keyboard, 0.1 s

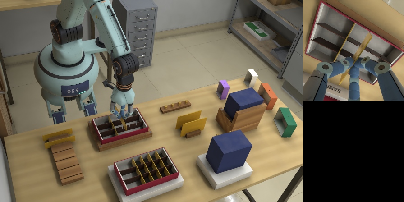R -31 972 948, -3 100 -3, 91 4 41, 0, tips 0 -8 147, 6 5 146, -5 5 145. Camera 1067, 7 68 73, 100 -10 0

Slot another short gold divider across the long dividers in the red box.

> d1 f2
